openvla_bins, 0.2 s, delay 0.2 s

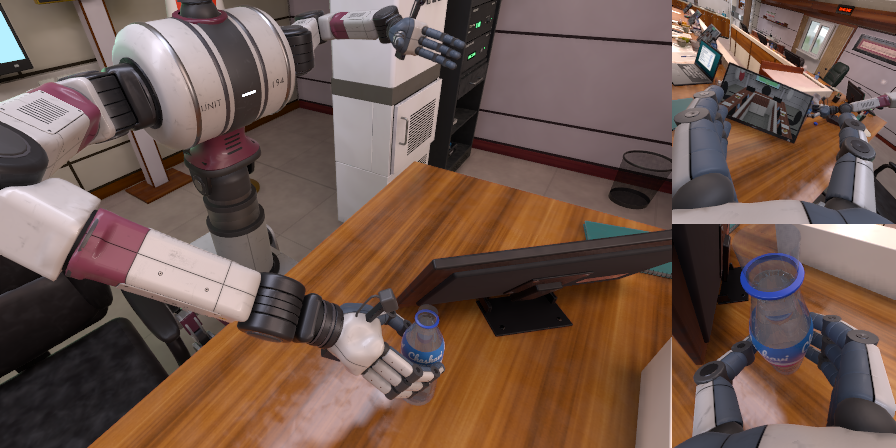R 120 192 534, 85 38 36, 7 60 -80, 52, tips 0 -36 145, 23 32 147, 0 34 147, -23 32 147. L 207 -394 813, 28 63 -73, -93 -1 -36, 126, tips 0 76 145, 23 -74 147, 0 -74 147, -23 -74 147. Camera 611, -4 -79 -61

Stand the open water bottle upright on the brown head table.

128 128 128 128 128 128 76 128 128 128 128 128 128 128 128 128 128 128 128 128 128 128 128 128 128 255 128 128 128 128 128 128 128 128 128 128 128 128
